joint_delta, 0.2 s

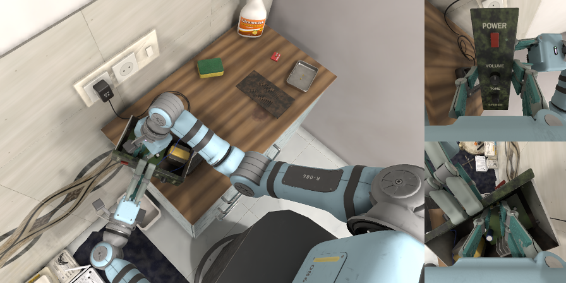R joints 44 -8 68 11 -96 109, 551 -81 178, 24 32 -92, 96 -22 18, 18. L joints 31 -5 43 88 -66 146, 517 -48 170, 34 -94 -7, -28 -17 95, 65. Torso joints 404. Camera 247 53 952, 20 -34 -92, -80 -59 4

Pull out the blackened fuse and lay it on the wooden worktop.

R494503511492500509495 L488504513519499496491
